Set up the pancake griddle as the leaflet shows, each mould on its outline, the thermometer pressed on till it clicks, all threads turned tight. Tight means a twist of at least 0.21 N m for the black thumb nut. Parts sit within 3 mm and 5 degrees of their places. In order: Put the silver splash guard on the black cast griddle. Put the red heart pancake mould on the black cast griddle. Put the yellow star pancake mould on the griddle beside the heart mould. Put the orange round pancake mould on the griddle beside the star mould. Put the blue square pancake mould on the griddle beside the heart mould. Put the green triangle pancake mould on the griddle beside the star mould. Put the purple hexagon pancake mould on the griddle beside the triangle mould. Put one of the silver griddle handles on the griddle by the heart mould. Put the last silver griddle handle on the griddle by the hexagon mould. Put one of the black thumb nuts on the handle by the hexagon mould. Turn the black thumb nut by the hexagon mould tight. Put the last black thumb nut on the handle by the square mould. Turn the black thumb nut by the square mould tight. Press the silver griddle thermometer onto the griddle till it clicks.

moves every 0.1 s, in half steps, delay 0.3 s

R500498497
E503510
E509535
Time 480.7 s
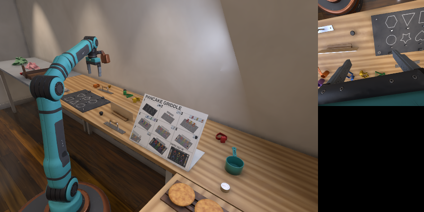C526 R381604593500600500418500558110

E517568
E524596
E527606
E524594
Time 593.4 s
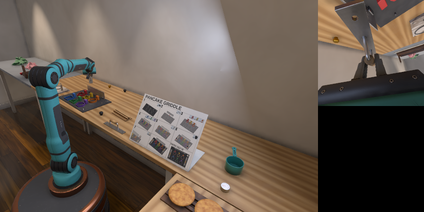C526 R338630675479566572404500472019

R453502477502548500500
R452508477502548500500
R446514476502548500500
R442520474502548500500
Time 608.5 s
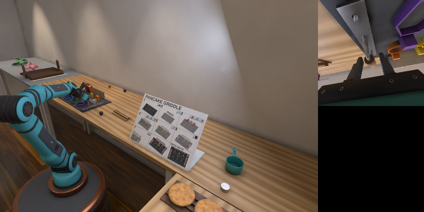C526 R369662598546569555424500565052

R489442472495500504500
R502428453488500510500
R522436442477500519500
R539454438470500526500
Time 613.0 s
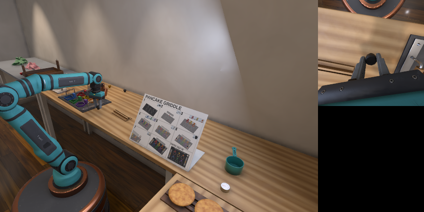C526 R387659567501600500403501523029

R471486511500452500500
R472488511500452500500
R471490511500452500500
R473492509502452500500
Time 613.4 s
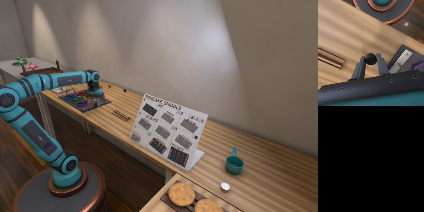C526 R382656569500600500400500495029

R472492509502452500500
R473494509501452502500
R471496511499452502500
R472498510499454502500
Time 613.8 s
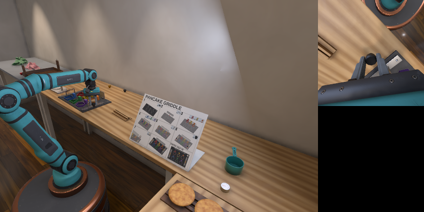C526 R378655571501600500406501467029

R470498509500454500500
R471498508500452500500
R471498509500452500500
R473500511500452500500
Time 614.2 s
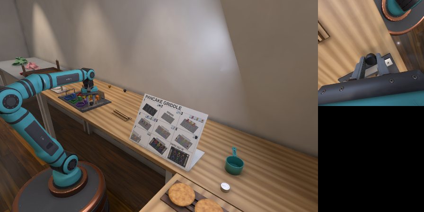C526 R373655573500600500419500442029

R472500512501452501500
R471500510501452501500
R472500509500452500500
R472500509500452500500
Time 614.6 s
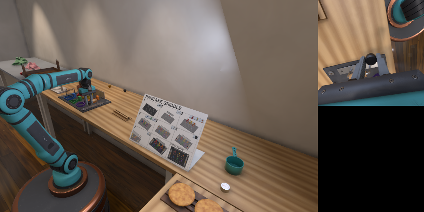C526 R368655575500600500438500421029

R471502510500452500500
R471502509500452500500
R471502509500452500500
R471502509501452502500
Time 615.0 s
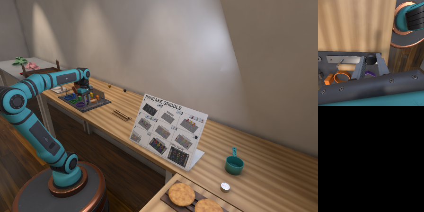C526 R364655577500600500463500407029

R471504509500452502500
R471504509500452500500
R473508511500454500500
R474512509500456500500
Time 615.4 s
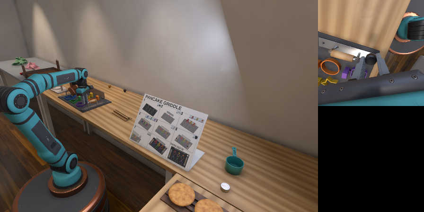C526 R359656578500600500491500400029

R478518509500462502500
R483528504500472500500
R489534502
R494528499500494500500
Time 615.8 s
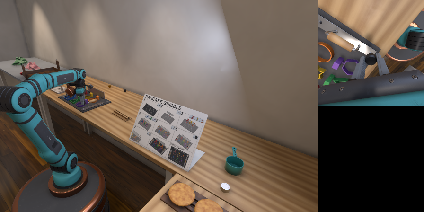C526 R355658580500600500517500401029

hold
hold
hold
hold
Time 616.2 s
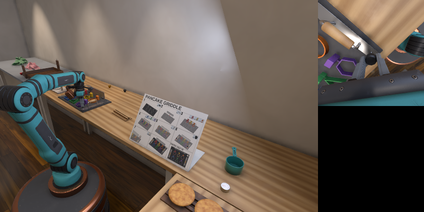C526 R354663581500600500524500403029

hold
R500506498
R500514498
R500518498
R500516498
R500512500
R498508500
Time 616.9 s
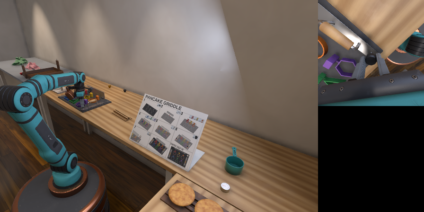C526 R354665580500600500524500403029

hold
hold
R500502500500544500500
R500502500500590500500
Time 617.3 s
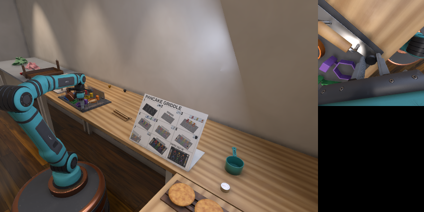C526 R354667580500600500524500403029

R500502498500626500500
R500502498500636500500
R500502498500638500500
R499502498500638500500
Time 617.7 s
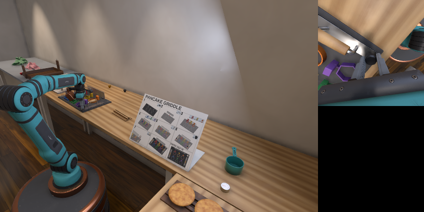C526 R354667580500600500494500400029

R499502498500640500500
R499502499500640500500
R498502499500640500500
R498502499500638500500
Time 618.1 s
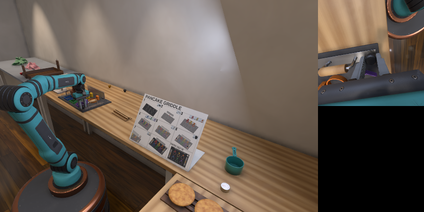C526 R354667580500600500424500435029

R498502500500638500500
R500502498500638500500
R500502498500640500500
R499502498500640500500
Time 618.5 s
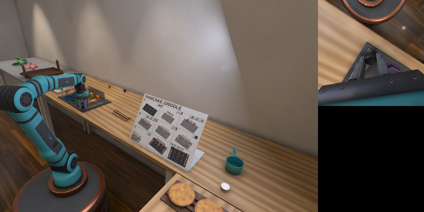C526 R354667580500600500401500510029

R499502498500640500500
R499502499500638500500
R498502499500638500500
R498502499500638500500
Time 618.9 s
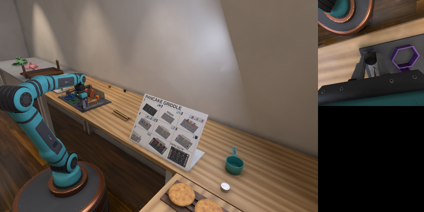C526 R354667580500600500439500579029

R498502500500640500500
R500502500500640500500
R499502498500640500500
R499502498500638500500
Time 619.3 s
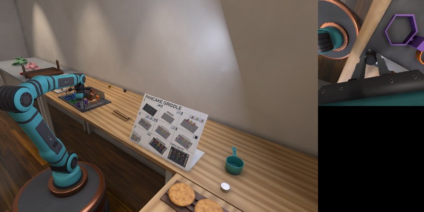C526 R354667580500600500515500599029

R499502498500638500500
R498502499500632500500
R498502499500594500500
R498502499500552500500
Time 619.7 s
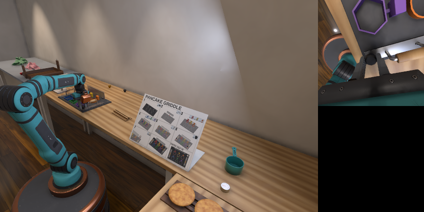C526 R354667580500600500582500557029

hold
hold
hold
hold
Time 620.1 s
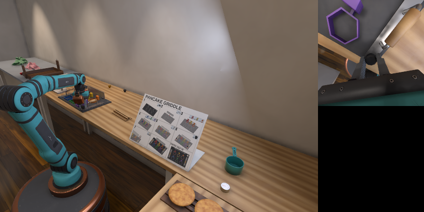C526 R354667580500600500600500509029

R500502500500500500515
hold
hold
R498498498
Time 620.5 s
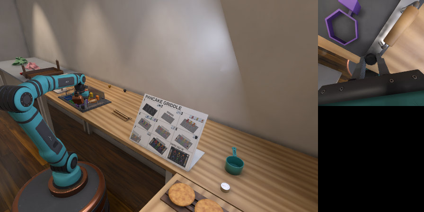C526 R354667580500600500600500508039

R498498498500474500500
R498498498500430500500
R498498498500390500500
R498498498500368500500
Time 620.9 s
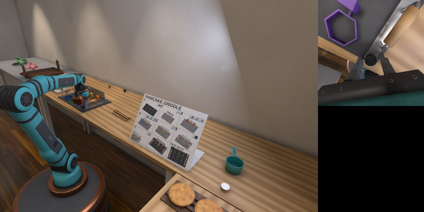C526 R354667581500600500599500511044

R498498499500360500500
R500498500500358500500
R500498500500358500500
R499498498500358500500
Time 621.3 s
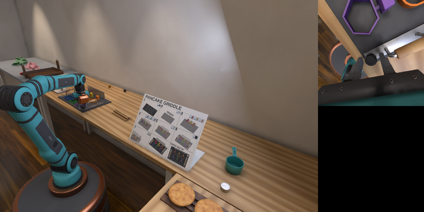C526 R354667580500600500569500572044

R499498498502358499500
R498498498502358500500
R498498498500358500500
R499498498500358500500
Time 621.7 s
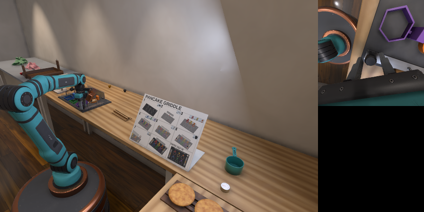C526 R354667581500600500492500600044

R499498497500358500500
R500498497500358500500
R499498498500360500500
R500500500500360500500
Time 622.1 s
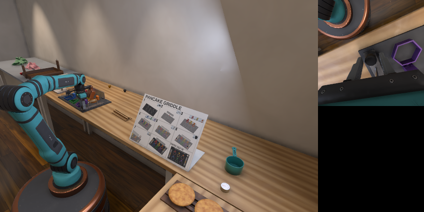C526 R354667580500600500421500561044

R500500500500358500500
R500498498500358500500
R498498498500358500500
R499498497500358500500
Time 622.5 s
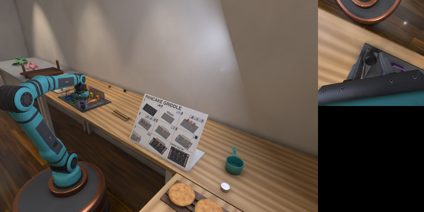C526 R354667581501600500402501483044

R500498500499358502500
R500498500499358501500
R500498500500358500500
R499498498500358500500
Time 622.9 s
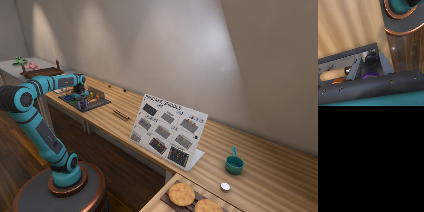C526 R354667580501600500447501415044

R500498498500358500500
R498498498500360500500
R498498499500360500500
R498498499500358500500
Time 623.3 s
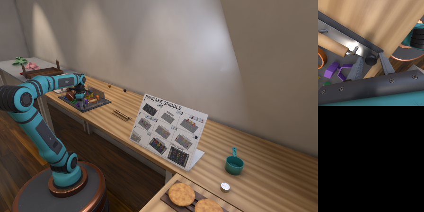C526 R354667580500600500528500404044

R498498499498382499500
R499500498499428498500
hold
R499498498500492500500
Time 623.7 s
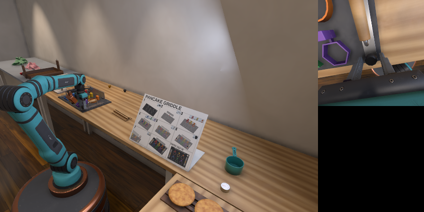C526 R354667580500600500589500454044

hold
hold
hold
R500500500500500500460
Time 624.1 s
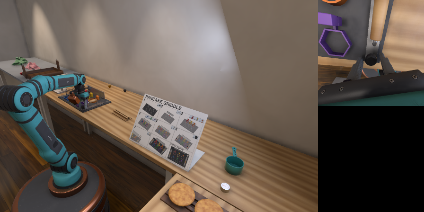C526 R354667580500600500594500466044

R500500500500500500460
R500498500500500500460
R499498498500500500490
R499498498500508500490
R499498498500548500490
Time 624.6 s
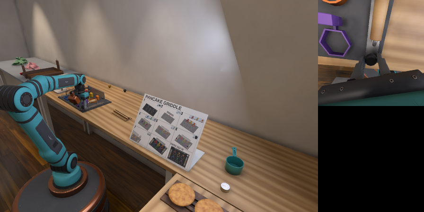C526 R354667580500600500594500466029

R499498498500592500500
R499498498500626500500
R499498498500638500500
R499498499500640500500
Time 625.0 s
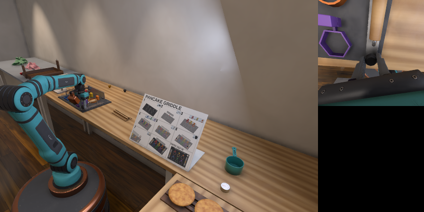C526 R354667580500600500588500453029

R498498499500642500500
R498498499500642500500
R498498500500642500500
R498498498500642500500
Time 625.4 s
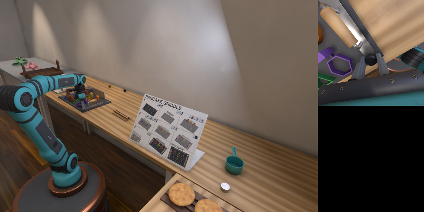C526 R354667580500600500528500404029

R500498498500642500500
R499498498500642500500
R499498498500642500500
R498498499500642500500
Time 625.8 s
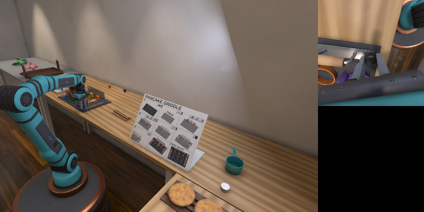C526 R354667580500600500448500415029

R498498499500642500500
R498498499500642500500
R498498500500642500500
R498498500500642500500
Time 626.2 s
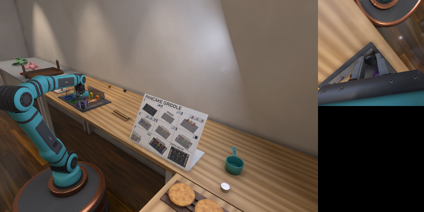C526 R354667580500600500402500482029

R500498500500642500500
R499498498500642500500
R499498499500642500500
R498498499500642500500
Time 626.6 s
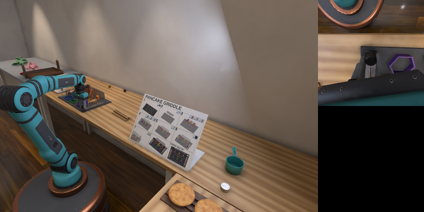C526 R354668580500600500421500561029

R500498500500642500500
R500498500500642500500
R500498500500642500500
R500498498500642500500
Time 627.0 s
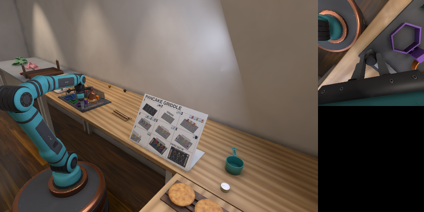C526 R354668580500600500492500600029

R499498498500642500500
R499498498500642500500
R498498499500634500500
R498498499500596500500
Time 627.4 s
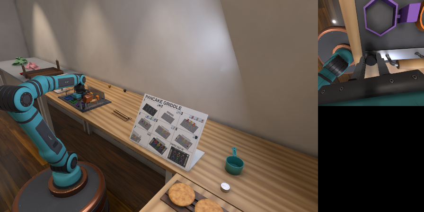C526 R354668580500600500569500573029

hold
hold
hold
hold
